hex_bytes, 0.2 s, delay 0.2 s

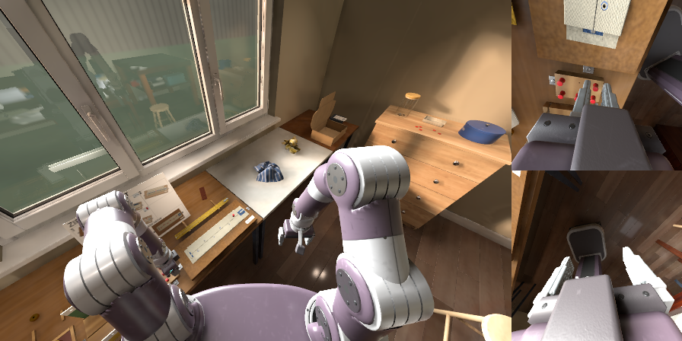R 150 663 293, 0 100 0, 100 0 1, 94. L -360 841 241, 0 100 1, 72 0 -70, 24. Base. Camera 902, 0 69 72, 100 0 0

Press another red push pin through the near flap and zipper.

800800800800800800000800800800800800800BE9800800800
